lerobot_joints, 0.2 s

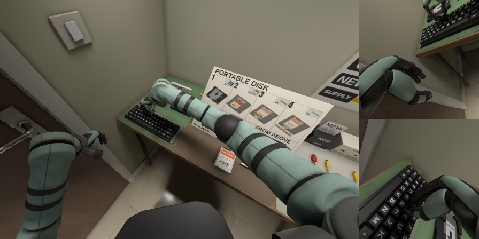R joints 70 11 -45 56 72 -68 15, 609 66 47, -1 0 -100, 64 77 -1, 11, tips 13 26 105, 20 50 106, 5 50 105. L joints 16 23 -3 135 62 -128 68, 422 242 82, 0 0 -100, -100 0 0, 26, tips 12 -20 104, 20 -58 105, 6 -59 105. Torso joints 229. Base. Head -9 43. Camera 148 -12 547, 61 -12 -78, -16 -99 2
{"right_j1.pos": 70.3, "right_j2.pos": 11.4, "right_j3.pos": -45.4, "right_j4.pos": 56.4, "right_j5.pos": 71.6, "right_j6.pos": -68.0, "right_j7.pos": 15.2, "right_grip.pos": 14, "right_thumb_x.pos": 12.5, "right_thumb_y.pos": 26.2, "right_thumb_z.pos": 105.0, "right_index_x.pos": 20.3, "right_index_y.pos": 50.1, "right_index_z.pos": 105.5, "right_middle_x.pos": 5.5, "right_middle_y.pos": 50.1, "right_middle_z.pos": 105.1, "left_j1.pos": 15.8, "left_j2.pos": 23.4, "left_j3.pos": -3.1, "left_j4.pos": 135.2, "left_j5.pos": 61.8, "left_j6.pos": -128.2, "left_j7.pos": 67.8, "left_grip.pos": 32, "left_thumb_x.pos": 12.5, "left_thumb_y.pos": -19.9, "left_thumb_z.pos": 104.4, "left_index_x.pos": 20.2, "left_index_y.pos": -58.4, "left_index_z.pos": 105.2, "left_middle_x.pos": 5.6, "left_middle_y.pos": -58.8, "left_middle_z.pos": 105.3, "t1.pos": 229.1, "forward.pos": 0.0, "left.pos": 0.0, "turn_left.pos": 0.0, "pan.pos": -9.3, "tilt.pos": 43.2}

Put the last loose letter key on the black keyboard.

{"right_j1.pos": 70.3, "right_j2.pos": 10.9, "right_j3.pos": -45.6, "right_j4.pos": 55.3, "right_j5.pos": 70.6, "right_j6.pos": -67.1, "right_j7.pos": 15.6, "right_grip.pos": 0, "right_thumb_x.pos": 14.0, "right_thumb_y.pos": 33.4, "right_thumb_z.pos": 103.7, "right_index_x.pos": 20.0, "right_index_y.pos": 46.8, "right_index_z.pos": 104.2, "right_middle_x.pos": 5.2, "right_middle_y.pos": 46.7, "right_middle_z.pos": 103.6, "left_j1.pos": 15.8, "left_j2.pos": 23.4, "left_j3.pos": -3.1, "left_j4.pos": 135.2, "left_j5.pos": 61.8, "left_j6.pos": -128.2, "left_j7.pos": 67.8, "left_grip.pos": 32, "left_thumb_x.pos": 12.4, "left_thumb_y.pos": -19.6, "left_thumb_z.pos": 104.3, "left_index_x.pos": 20.4, "left_index_y.pos": -57.9, "left_index_z.pos": 105.6, "left_middle_x.pos": 5.6, "left_middle_y.pos": -58.8, "left_middle_z.pos": 105.3, "t1.pos": 229.1, "forward.pos": 0.0, "left.pos": 0.2, "turn_left.pos": 0.0, "pan.pos": -9.2, "tilt.pos": 43.2}
